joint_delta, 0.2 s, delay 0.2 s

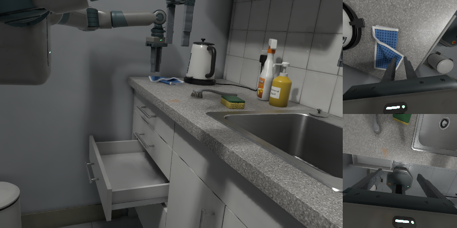R joints 107 8 -83 95 108 -97 89, 517 69 1142, 0 0 -100, 0 -100 0, 128. L joints 81 63 -73 74 83 -97 -44, 629 587 976, 1 0 -100, -81 -59 -1, 28. Torso joints 707. Camera 137 -838 1168, 38 89 -27, 93 -37 9

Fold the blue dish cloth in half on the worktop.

R500500500500500500501500 L494504501505504502506500
